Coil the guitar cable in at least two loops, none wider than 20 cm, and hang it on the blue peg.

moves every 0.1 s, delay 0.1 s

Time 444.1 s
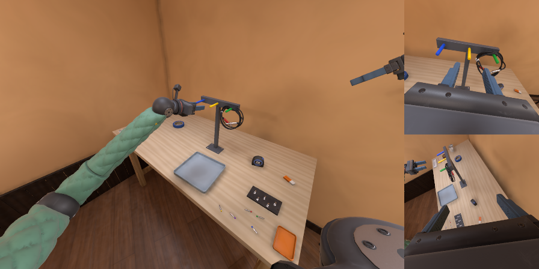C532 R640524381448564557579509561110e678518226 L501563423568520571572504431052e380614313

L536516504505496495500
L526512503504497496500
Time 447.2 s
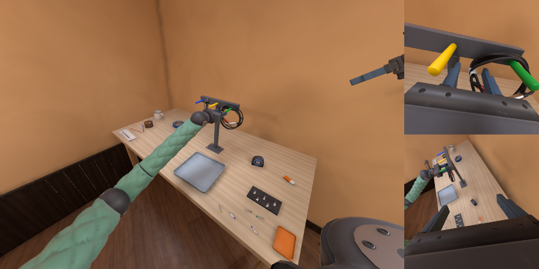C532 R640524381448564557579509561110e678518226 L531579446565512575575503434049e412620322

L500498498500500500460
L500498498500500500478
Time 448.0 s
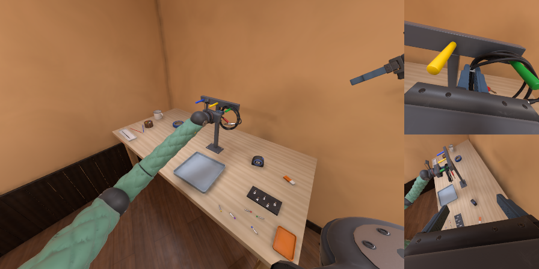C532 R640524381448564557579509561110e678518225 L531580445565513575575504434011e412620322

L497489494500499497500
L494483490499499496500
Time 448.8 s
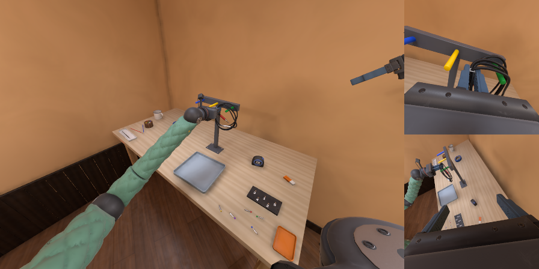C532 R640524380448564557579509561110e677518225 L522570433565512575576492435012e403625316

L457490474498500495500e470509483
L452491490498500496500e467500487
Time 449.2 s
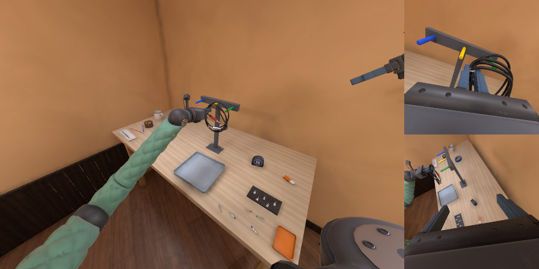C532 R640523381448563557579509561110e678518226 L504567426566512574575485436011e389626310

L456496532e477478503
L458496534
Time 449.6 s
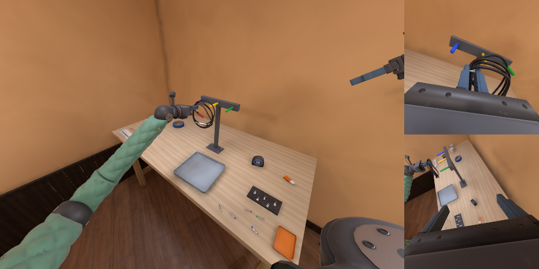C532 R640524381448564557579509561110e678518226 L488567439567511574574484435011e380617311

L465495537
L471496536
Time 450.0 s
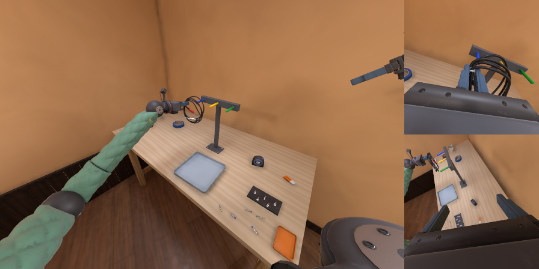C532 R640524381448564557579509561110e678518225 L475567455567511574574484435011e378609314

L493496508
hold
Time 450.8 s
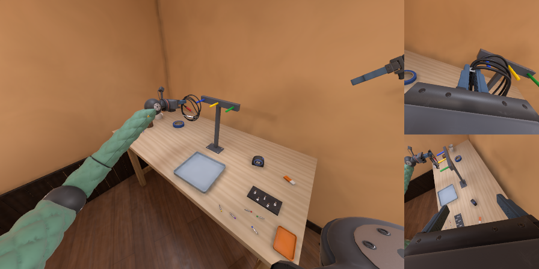C532 R640524381448564557579509561110e678518225 L472567459566511574575484435011e379608315

L499495498
hold
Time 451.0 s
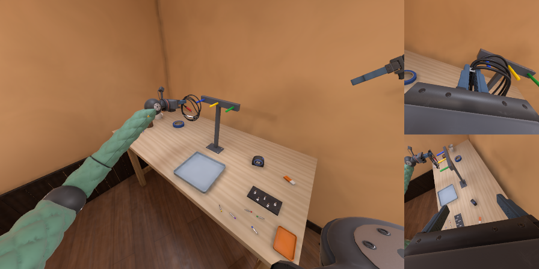C532 R640524380448564557579509561110e678518225 L472567459566511574575484435011e379608315

hold
hold
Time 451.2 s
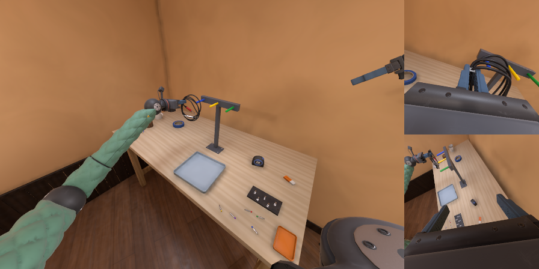C532 R640524380448564557579509561110e678518225 L472567459566511574575484435011e379608315

L504496505
L510497512
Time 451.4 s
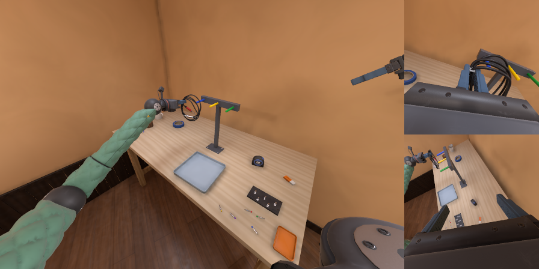C532 R640524380448564557579509561110e678518225 L472567459566511574575484435011e379607316

L519498521500499500500
L523499528501499501500
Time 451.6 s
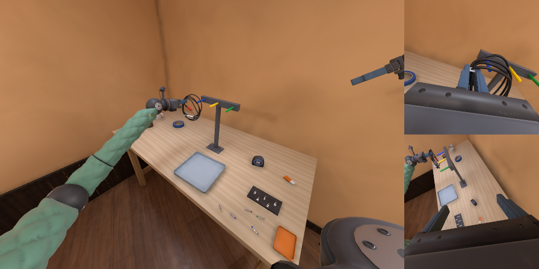C532 R640524381448564557579509561110e678518225 L475567463566511574575485435011e384606319

L525500530
L523502529502499501500
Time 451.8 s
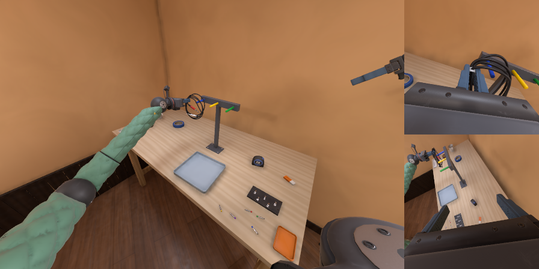C532 R640524381448564557579509561110e678518225 L481568469566512574575486435011e391603323

L518506523503499503500
L513511518505499505500
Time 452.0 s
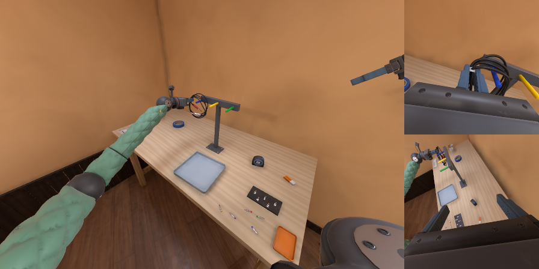C532 R640524380448564557579509561110e678518225 L486570475566512574575487435011e397601326

L508513512506499506500
L506514509506499506500
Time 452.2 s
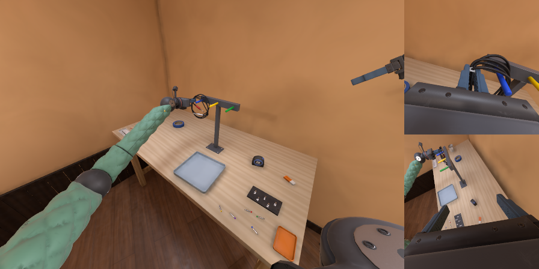C532 R640524380448564557579509561110e678518225 L487572478565512575576491435012e399600327

R499498498 L503512506505499505500
L502510505504500504500
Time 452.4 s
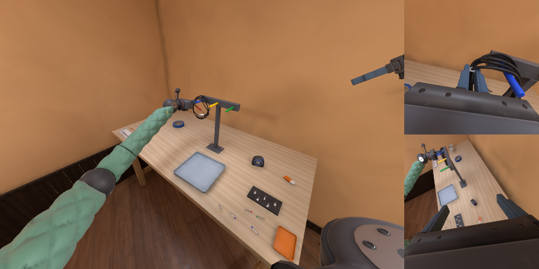C532 R640524380448564557579509561110e678518225 L489576481565512575576499435011e402601328

L500505502503500503500
hold
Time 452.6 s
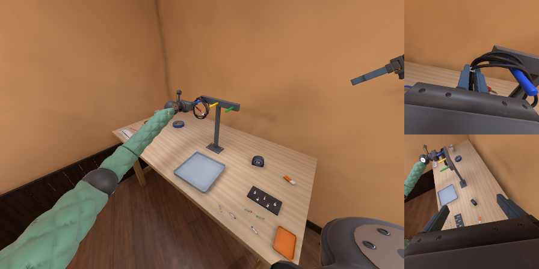C532 R640524380448564557579509561110e678518225 L490579482565512575576503435011e404601328

hold
hold
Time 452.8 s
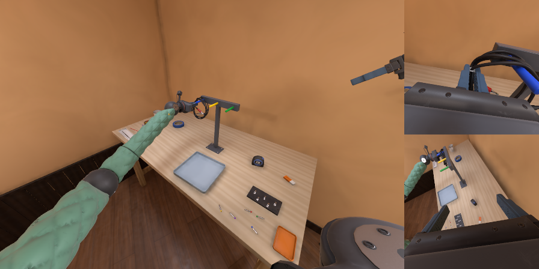C532 R640524380448564557579509561110e678518225 L490579482564512576576503435011e403601328

hold
L500497498
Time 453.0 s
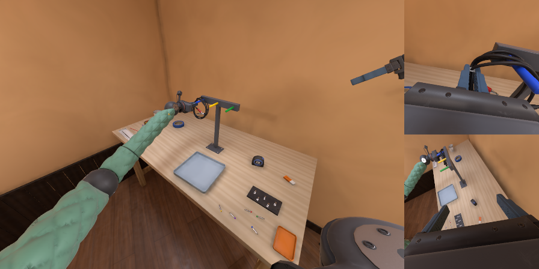C532 R640524380448564557579509561110e678518225 L490579482564512576576503435011e403601328

L500498498500500500540
L500498498500500500540
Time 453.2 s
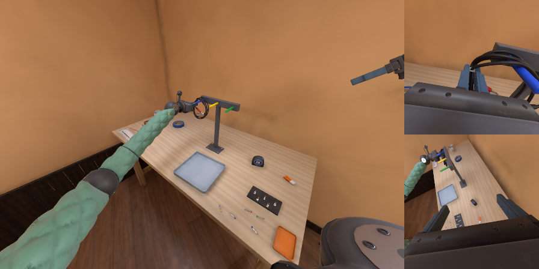C532 R640524380448564557579509561110e678518225 L490580482564512576576503435011e404601328

L499497498500500500540
L499499498500500500540
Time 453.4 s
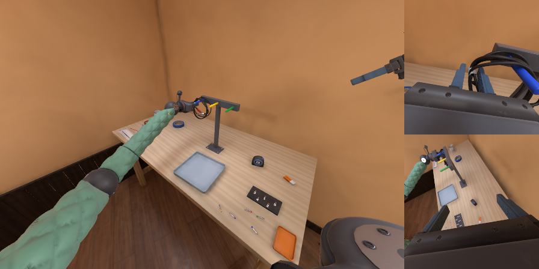C532 R640524380448564557579509561110e678518225 L490579483564512576576503435049e404601328

L499499498500500500533
L500499498
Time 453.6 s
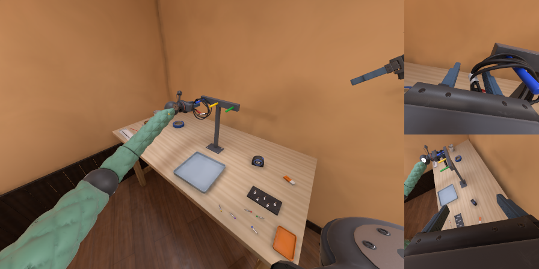C532 R640524381448564557579509561110e678518225 L490579483564512576576503435061e404601328

hold
hold
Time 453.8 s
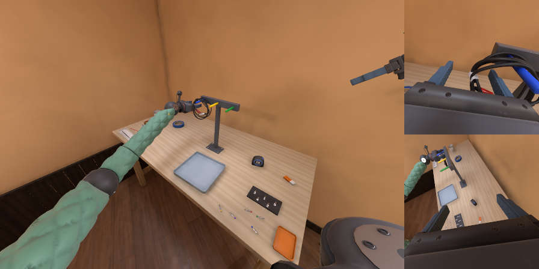C532 R640524381448564557579509561110e678518225 L490579483564512575576503435084e404601328

L497497495
L492497489
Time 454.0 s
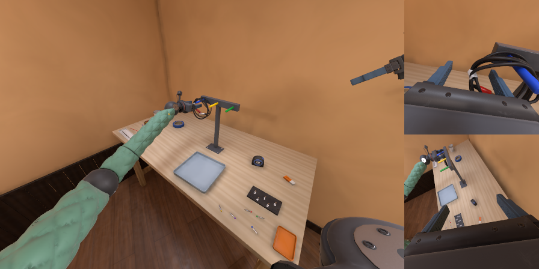C532 R640524381448564557579509561110e678518225 L490579483564512575576503435084e403601328

L484498480
L475497471
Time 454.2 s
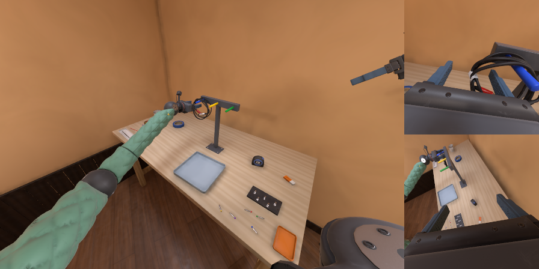C532 R640524380448564557579509561110e678518225 L488579480564513576576503435084e398603326

L470496464
L468494460
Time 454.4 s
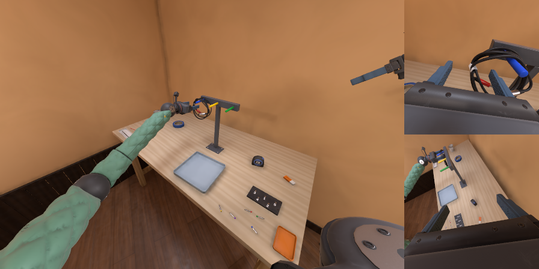C532 R640524380448564557579509561110e678518225 L482579474564513576576503435084e390606321

L468491459
L468484461
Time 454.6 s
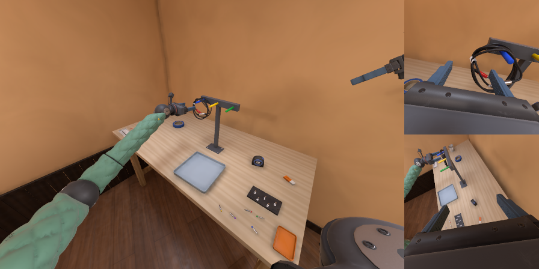C532 R640523380448564557579509561110e678518225 L476578466564513576576503435084e381609316

L471478463
L473475466
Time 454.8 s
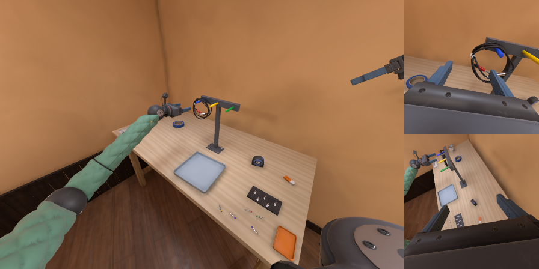C532 R640524381448563557579509561110e678518226 L469575459564513576576503435084e374610311

L478477471
R500498498 L484482479
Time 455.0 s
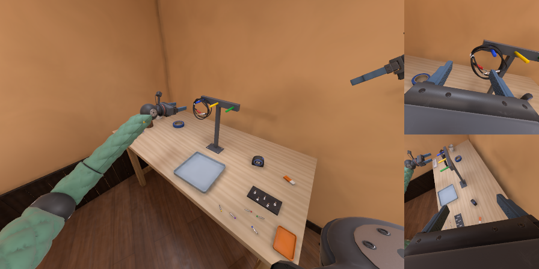C532 R640524381448563557579509561110e678518226 L464570452564513576576503435084e368609308

L489489487
L495494494
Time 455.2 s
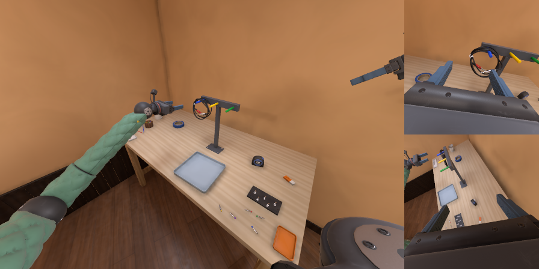C532 R640524381448563557579509561110e678518226 L461568449564513576576503435084e366609307

L499497497
hold
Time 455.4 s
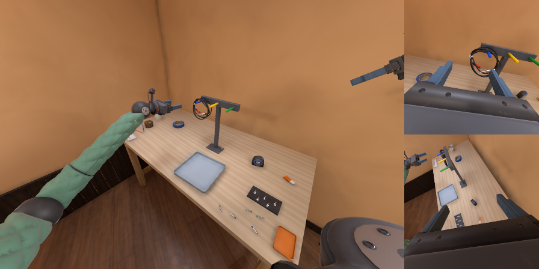C532 R641524381448564557579509561110e678518226 L460567448564513576576503435084e365609306

R499498498
L499498498
hold
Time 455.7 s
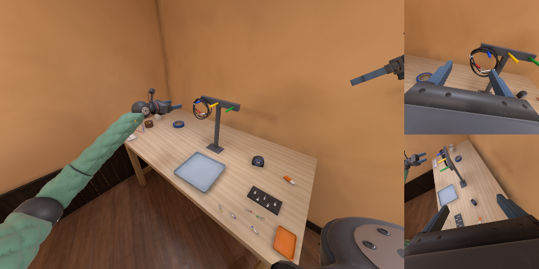C532 R640524381448564557579509561110e678518226 L460567448564513575576503435084e365609306

L499497497
hold
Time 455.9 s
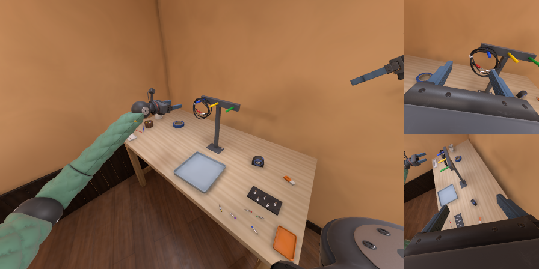C532 R641524381448564557579509561110e678518226 L460567448564513575576503435084e365609306

hold
hold
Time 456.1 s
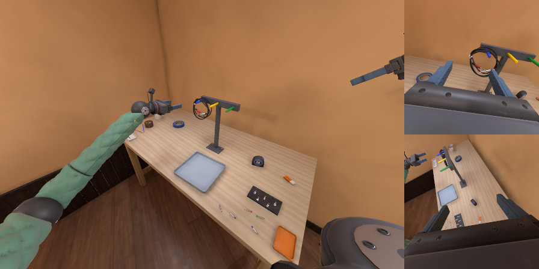C532 R641524381448564557579509561110e678518226 L460567448564513575576503435084e365609306

hold
hold
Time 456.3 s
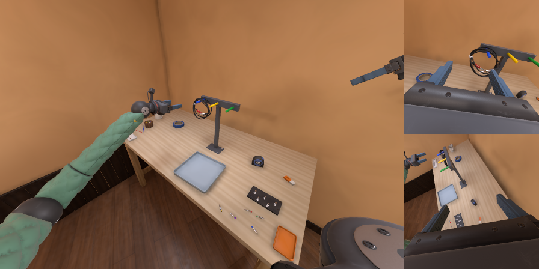C532 R641524381448564557579509561110e678518226 L460567448564513575576503435084e365609306

hold
hold
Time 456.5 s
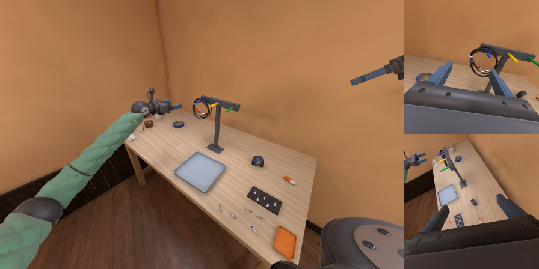C532 R641524381448564557579509561110e678518226 L460567448564513575576503435084e365609306

hold
hold
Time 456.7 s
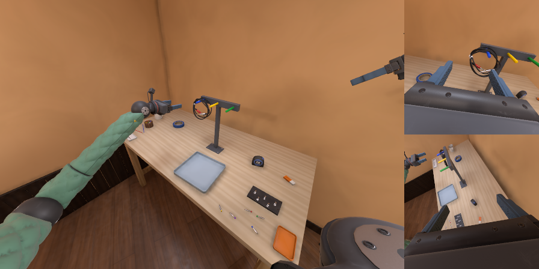C532 R641524381448564557579509561110e678518226 L460567448564513575576503435084e365609306

done
